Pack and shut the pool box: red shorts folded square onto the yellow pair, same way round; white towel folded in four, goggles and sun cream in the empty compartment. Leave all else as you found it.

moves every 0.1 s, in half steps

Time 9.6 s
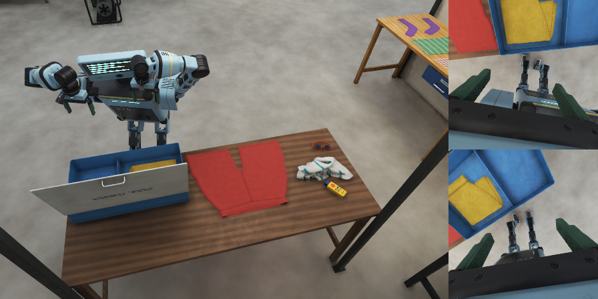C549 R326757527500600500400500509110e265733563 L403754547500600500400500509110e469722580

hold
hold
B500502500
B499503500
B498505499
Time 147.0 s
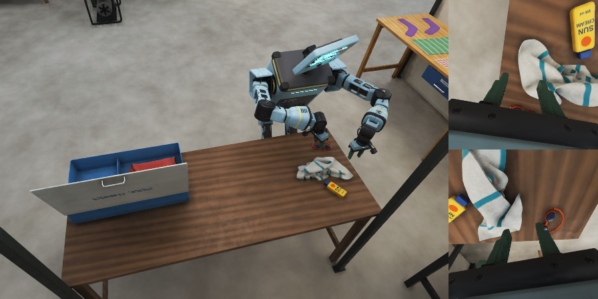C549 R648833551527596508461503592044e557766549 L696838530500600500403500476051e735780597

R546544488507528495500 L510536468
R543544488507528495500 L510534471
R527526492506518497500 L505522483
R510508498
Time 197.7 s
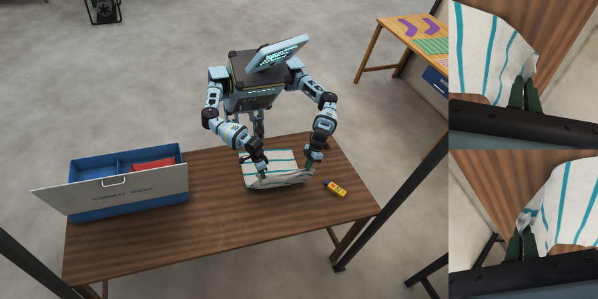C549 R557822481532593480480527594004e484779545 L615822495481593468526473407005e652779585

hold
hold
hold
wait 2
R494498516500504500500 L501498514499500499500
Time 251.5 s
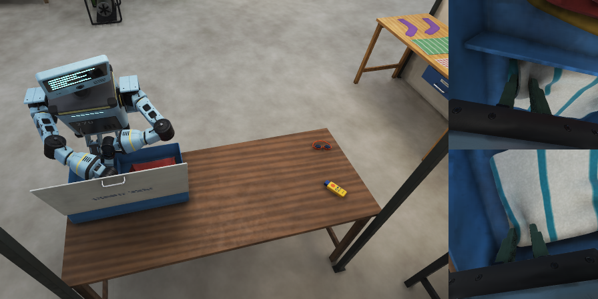C549 R349859466477597496476498597024e291787496 L336859514479597492525497403022e422792534

R500502494494500492500 L498504509505500494500
R503502494493500490500 L498502509505500494500
R503504494493498490500 L498502509505502494500
R501502496495498490500 L498502509505502494500
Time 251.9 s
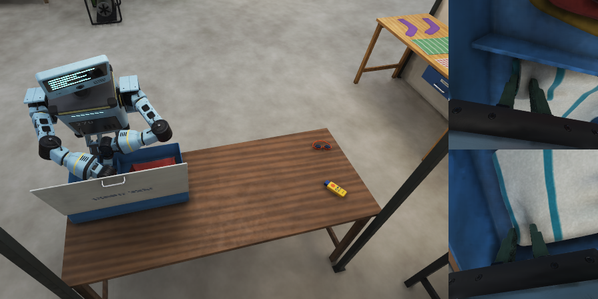C549 R349860464484598491475505597024e287786493 L335859516483598496524500403022e419792532

R501502493495500490500 L498502509505500494500
R503502494495500490500 L498502509504500493500
R503502494495500490500 L499502510505500491500
R501500496495498493500 L499500507
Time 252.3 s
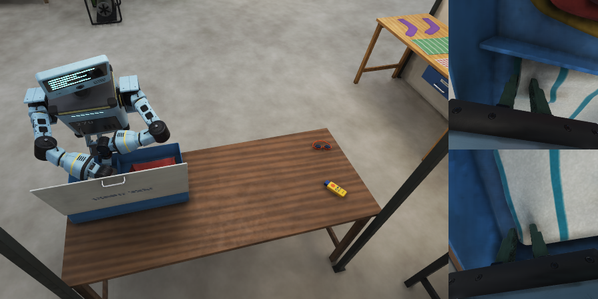C549 R349860463491599487476510596024e283784491 L335860518488599500524503403022e416791530

R500500497
R500500500499500499500
hold
hold
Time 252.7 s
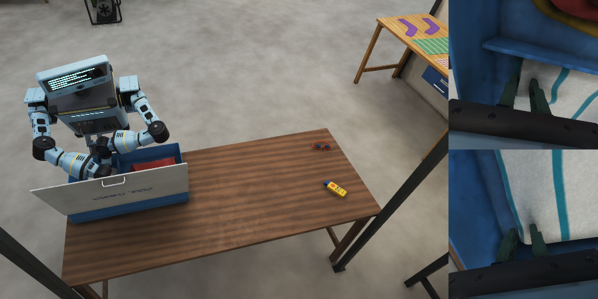C549 R349860463493599486475512596024e282784490 L335860518489599500524503403022e416791530

R500474500501500499500 L499476501501500499500
R499448501 L499452501503500497500
R496436502500500497500 L499442499
R493440505501500496503 L500446500500500497500e499460499
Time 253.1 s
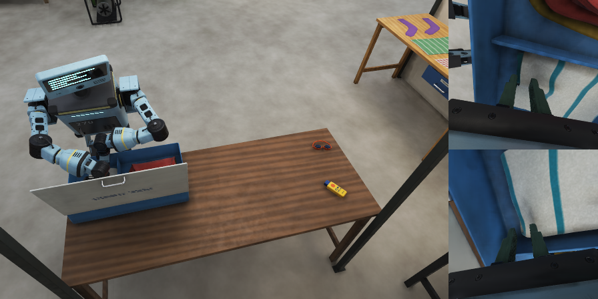C549 R349851463494599486475512596024e279779490 L334852518490600501524504403022e415786529

R493444505503496497500 L501448499501502496500
R492448506504492498503 L500452500501504496505
R489452506504486498500 L500454500501510499500
R488454508506482500504 L501454499500516500508
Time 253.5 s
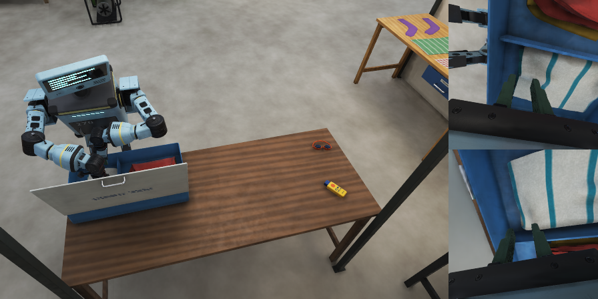C549 R347840464497599488470511595030e274772488 L335841518493600502520503402027e415779529

R485454508504480501500 L503454497500518500500
R482454508504480501504 L504456498501518499504
R478456509506480500500 L504458498503518500500
R474456511507480501504 L504458498500518500505
